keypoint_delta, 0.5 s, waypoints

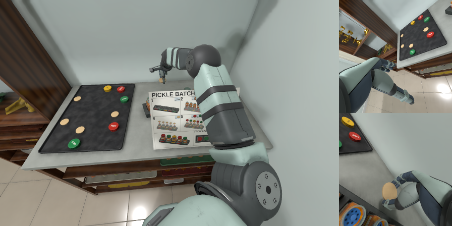R -40 460 678, 0 100 0, -24 0 97, 42, tips 13 8 105, 20 62 105, 6 61 105, -8 36 48. L -381 318 32, 0 100 0, 62 0 -78, 81, tips 13 10 103, 18 -89 104, 3 -89 105, -11 -90 102. Base. Head -39 49. Camera 639, 0 75 66, 100 0 0

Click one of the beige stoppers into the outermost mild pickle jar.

R626499514490499512512499486t500507499i499496499m500497499r500500500 L500500500500500500500500500 E500500
